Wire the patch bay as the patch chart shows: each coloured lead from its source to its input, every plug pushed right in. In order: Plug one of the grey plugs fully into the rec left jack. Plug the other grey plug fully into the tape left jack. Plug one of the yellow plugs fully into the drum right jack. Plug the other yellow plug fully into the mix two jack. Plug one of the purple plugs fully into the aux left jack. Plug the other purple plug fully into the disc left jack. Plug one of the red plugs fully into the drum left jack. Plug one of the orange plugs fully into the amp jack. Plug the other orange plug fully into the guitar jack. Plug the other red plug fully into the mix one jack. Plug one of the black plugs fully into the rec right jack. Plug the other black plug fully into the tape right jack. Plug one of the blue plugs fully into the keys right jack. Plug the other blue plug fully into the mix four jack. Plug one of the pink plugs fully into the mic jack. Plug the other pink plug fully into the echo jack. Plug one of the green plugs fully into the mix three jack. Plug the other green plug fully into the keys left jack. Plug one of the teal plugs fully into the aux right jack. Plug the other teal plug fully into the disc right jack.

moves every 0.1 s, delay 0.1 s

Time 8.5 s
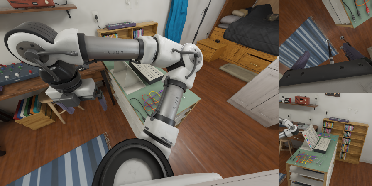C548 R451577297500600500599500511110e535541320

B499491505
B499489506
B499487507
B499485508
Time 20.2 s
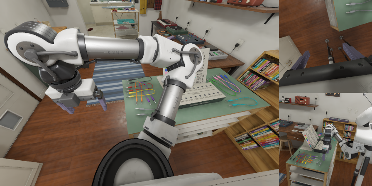C548 R450577297500600500599500511110e534541321

B502483521
B502486516
B502490512
B501494508
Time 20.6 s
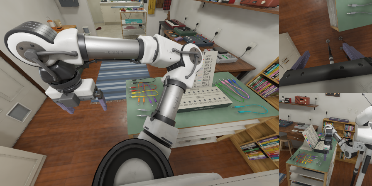C548 R450577297500600500599500511110e534541320

hold
hold
hold
hold
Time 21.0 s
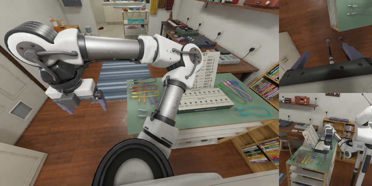C548 R451577297500600500599500511110e534541320

hold
R500500499499501500500
R501502497496504501500
R502503495493507501500e509503497
R502504492489511502500e513504495
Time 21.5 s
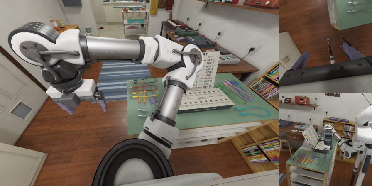C548 R451577296499600496600501507110e535542320

R501504490485515503500e517506493
R501503488481519503500e520509492
R500500486477523503500e524511489
R498496485473528504500e527513486
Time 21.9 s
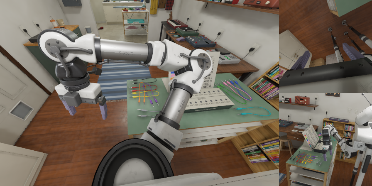C548 R451579291491596474598504483110e541544317

R496490487469532504500e532515482
R493483492465535503500e533515479
R490476499461538503500e534518476
R489469510457541503500e535520472
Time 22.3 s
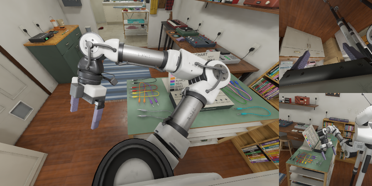C548 R449574287466575443579490440110e554550310

R491462523452544504500e536522466
R495458539448545504500e536522461
R504456556443545505500e535523456
R517458572439544508500e532525452
